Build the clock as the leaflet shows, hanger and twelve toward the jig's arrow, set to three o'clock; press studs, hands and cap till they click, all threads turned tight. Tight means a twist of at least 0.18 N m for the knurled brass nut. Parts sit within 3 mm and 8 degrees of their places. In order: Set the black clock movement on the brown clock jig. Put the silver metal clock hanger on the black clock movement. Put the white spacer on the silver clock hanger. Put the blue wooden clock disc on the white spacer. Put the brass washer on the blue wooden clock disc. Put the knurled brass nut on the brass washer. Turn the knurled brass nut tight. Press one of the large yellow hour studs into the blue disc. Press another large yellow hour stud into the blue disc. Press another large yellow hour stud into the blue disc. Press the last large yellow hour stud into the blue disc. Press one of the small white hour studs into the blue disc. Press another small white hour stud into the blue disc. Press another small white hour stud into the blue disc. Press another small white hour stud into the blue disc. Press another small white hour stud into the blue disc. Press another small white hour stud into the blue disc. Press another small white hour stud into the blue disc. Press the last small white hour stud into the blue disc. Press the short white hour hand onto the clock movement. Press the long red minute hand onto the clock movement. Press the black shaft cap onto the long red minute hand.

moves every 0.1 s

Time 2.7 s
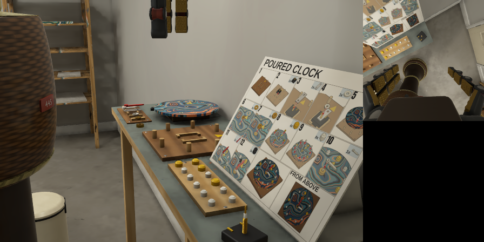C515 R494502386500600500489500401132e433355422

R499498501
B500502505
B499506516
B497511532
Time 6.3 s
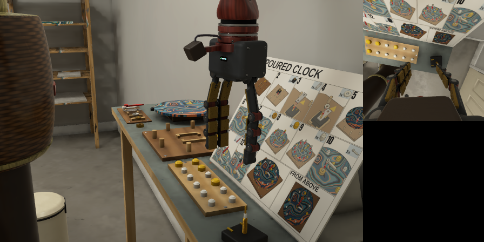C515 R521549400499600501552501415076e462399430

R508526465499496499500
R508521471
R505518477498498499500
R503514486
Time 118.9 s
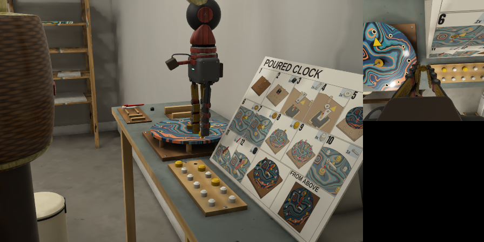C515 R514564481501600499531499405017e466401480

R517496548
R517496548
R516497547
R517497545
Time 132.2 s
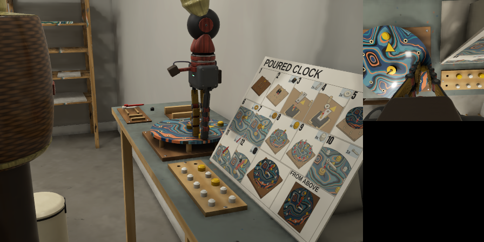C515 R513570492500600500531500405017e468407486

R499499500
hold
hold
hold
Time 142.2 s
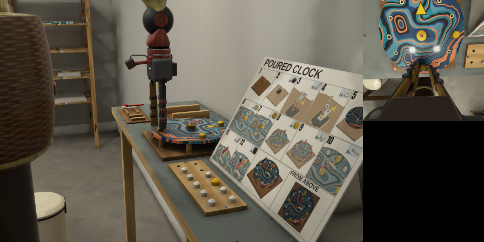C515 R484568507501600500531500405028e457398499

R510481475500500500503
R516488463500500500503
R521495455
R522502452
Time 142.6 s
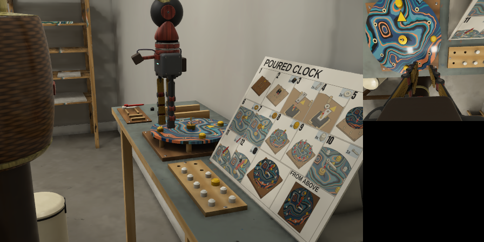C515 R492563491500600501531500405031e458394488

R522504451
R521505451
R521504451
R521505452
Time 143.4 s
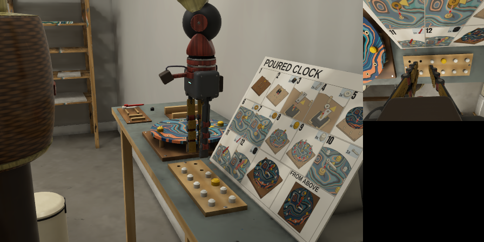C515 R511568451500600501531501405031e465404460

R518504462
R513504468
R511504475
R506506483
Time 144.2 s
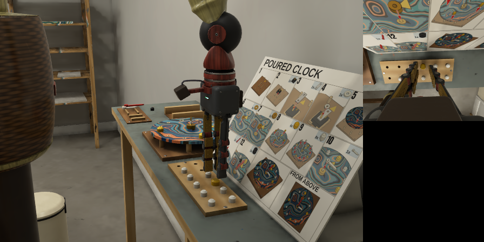C515 R518573436500600500531500405031e468412450

hold
hold
hold
R499498502
hold
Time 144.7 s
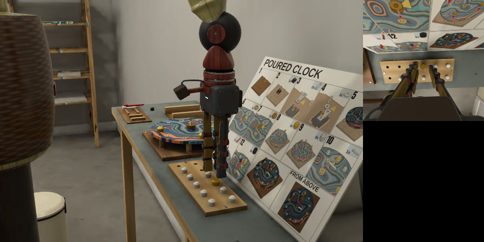C515 R518573436500600500531500405031e468412450

hold
hold
R497505500
R497512499
R497513500
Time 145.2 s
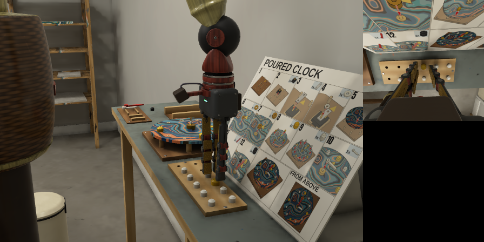C515 R517576436500600500531500405031e469414449

R499509500500500499469
hold
R498501501
hold
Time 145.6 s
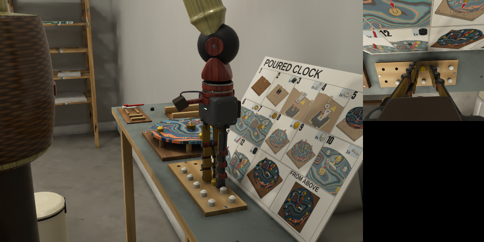C515 R518579436501600500531500405031e469417449

hold
hold
hold
hold
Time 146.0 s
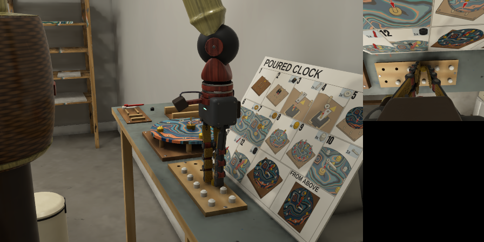C515 R518579436501600500531500405017e469417449

R498497500
R498489501
R498481504
R497474514
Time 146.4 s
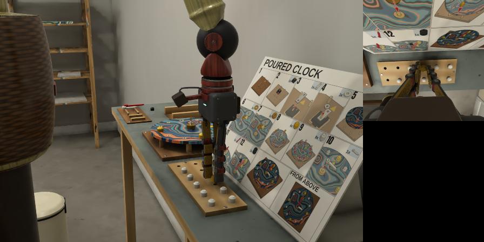C515 R517577436501600500531500405017e468414450

R494473526
R492476539
R490482549
R490487555
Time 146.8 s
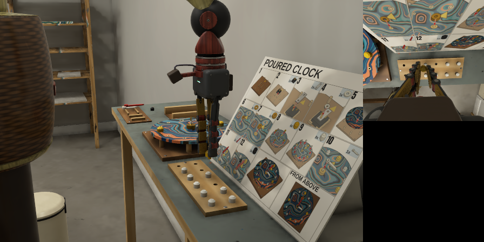C515 R514566451501600499531499405017e466404460

R490490555
R489491555
R489491555
R490491555
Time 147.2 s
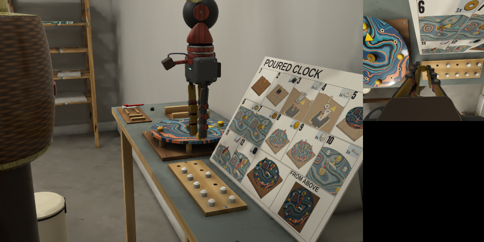C515 R510563475501600499531499405017e464399475

R490491556
R490491556
R490490556
R489491555
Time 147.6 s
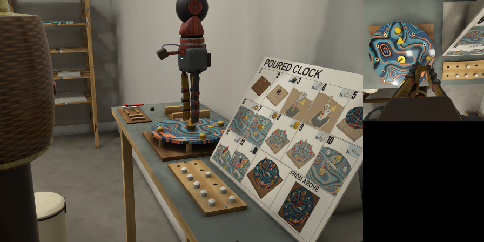C515 R506560498501600499531499405017e460396490

R490491555
R490493555
R491495554
R491500550
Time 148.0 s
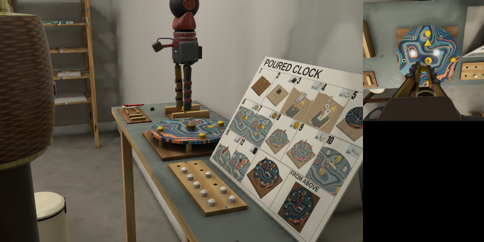C515 R501557521501600499531499405017e456394505

R492504544
R494511533
R497516522
R498517510
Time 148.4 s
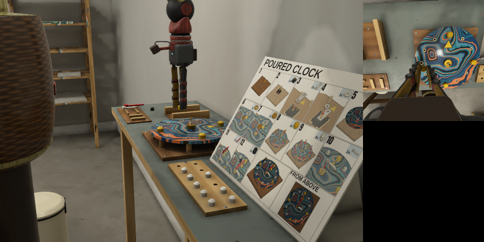C515 R499562536501600499531499405017e455399515

R499513503
R499507499
hold
hold
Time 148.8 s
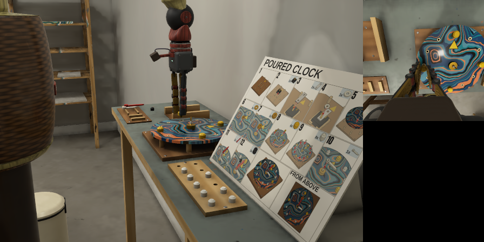C515 R499566537501600500531500405017e456403516

hold
hold
hold
R500499498
R500498497
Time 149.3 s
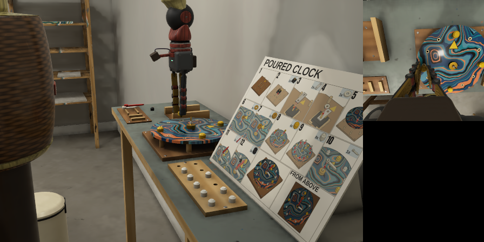C515 R499566537501600500531500405017e456403516

R500498497
hold
hold
hold
R500499500
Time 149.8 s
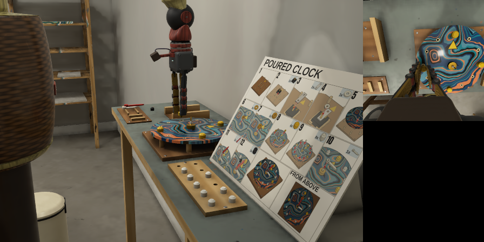C515 R499566537501600500531500405017e456403516

R500501500
R500503499
R500504499
R499504499
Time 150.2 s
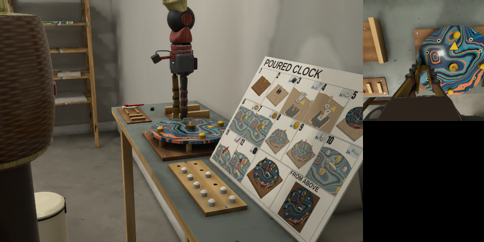C515 R499567537501600500531500405017e457404516

R499503499
R499503498
R499503498
R499504499
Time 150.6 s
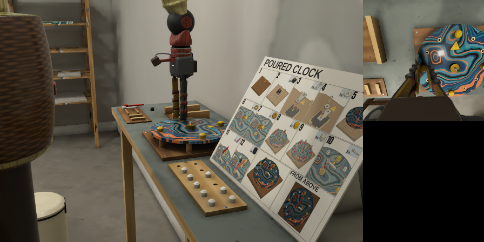C515 R499570537501600500531500405017e458406516

R500504499
R500505499
R500507499
R500509499
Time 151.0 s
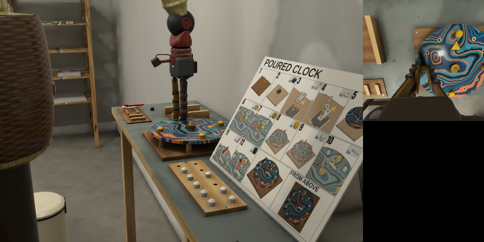C515 R499570537501600500531500405017e458407517

R500510499
R500499499
hold
hold
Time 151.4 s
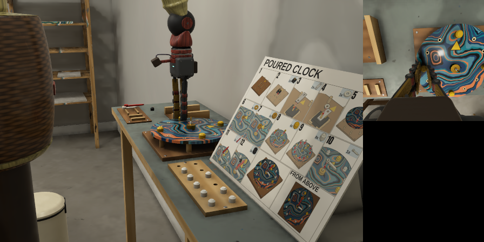C515 R499570537500600500531500405017e458407517

hold
hold
hold
R500499499500500500511
hold
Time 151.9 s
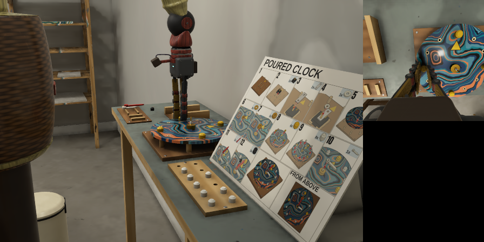C515 R499570537501600500531500405017e458407517

hold
hold
hold
hold
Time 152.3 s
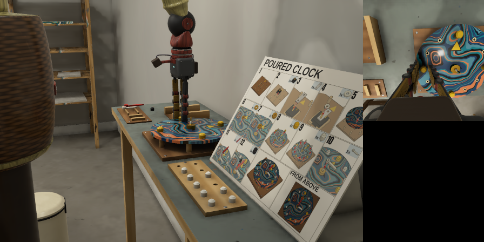C515 R500571537501600500531500405028e458407517

R498495499
R499488498
R499480495500500500497
R500474487
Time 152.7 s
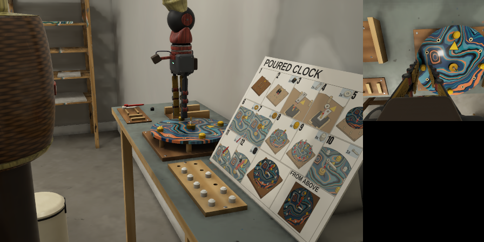C515 R499566537501600500531500405028e457403516

R499475477
R500480463
R499489452
R500497447
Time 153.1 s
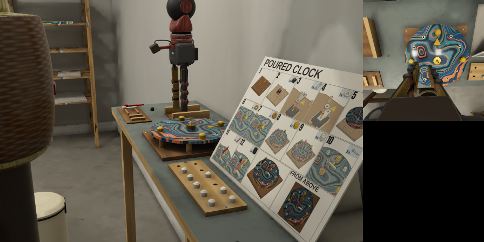C515 R499559523501600500531500405025e456395506

R500502447
R500505447500500500500
R499506447
R499505447
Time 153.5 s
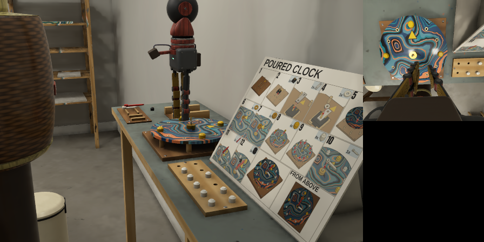C515 R500561501500600501531501405025e459395492

R499505447
R499505447
R499506447
R500506448
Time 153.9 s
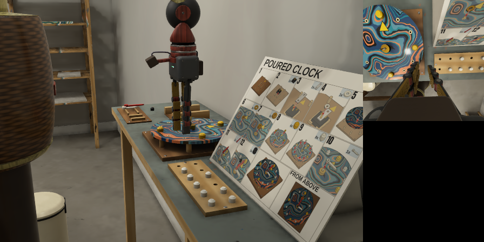C515 R500564479500600501531501405025e461397477

R500508450
R500508455
R499509462
R499510470
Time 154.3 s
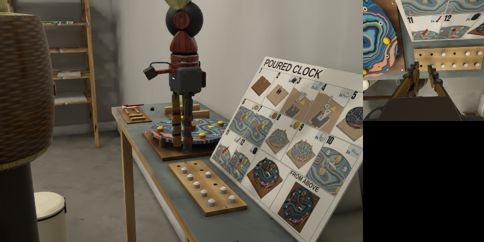C515 R501568459500600501531501405025e463401464

R499511478
R499511488
R499509495
R499505499
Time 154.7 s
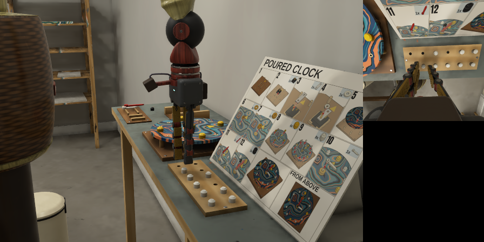C515 R501573453500600501531500405025e464406459

hold
hold
hold
hold
R499498502
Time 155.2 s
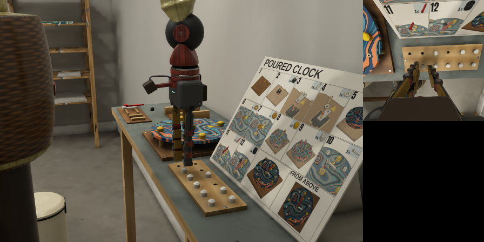C515 R501573453501600500531500405025e464406459

R498498503
hold
R498498501
hold
hold
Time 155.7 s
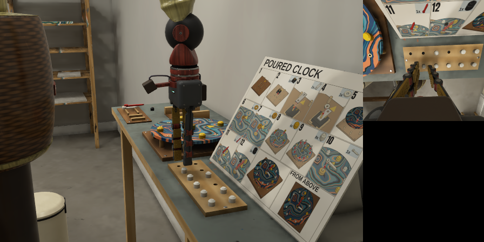C515 R501573453501600500531500405025e464406459

R498505500
R498512499
R497513499
R499509499500500500475
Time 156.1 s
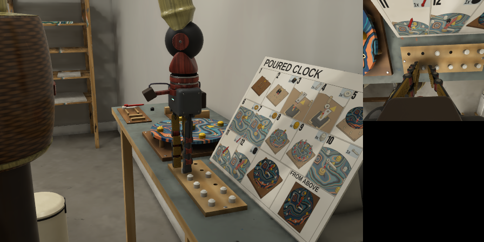C515 R500578453500600500531500405025e466410459

R499504500
R499501501
hold
hold
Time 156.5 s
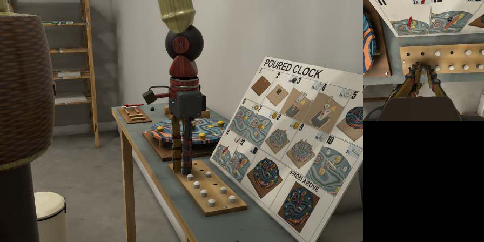C515 R500579453500600500531500405013e466411459

hold
hold
hold
R499497500
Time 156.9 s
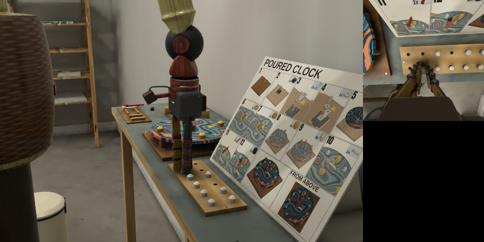C515 R501579453500600500531500405012e466411459

R499490501
R500482503
R504476510
R508476520
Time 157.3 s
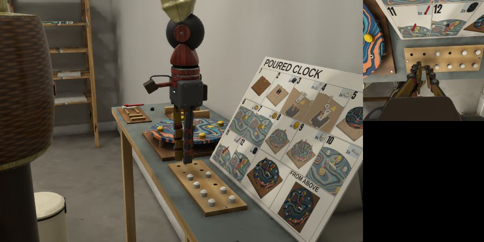C515 R502572455501600500531500405011e464406460

R515479532
R519484541500500500500
R523488545
R524491546
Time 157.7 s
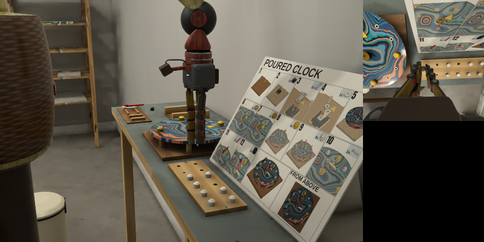C515 R509567470501600499531499405011e465402472

R523493546
R522494546
R522494546
R522494545
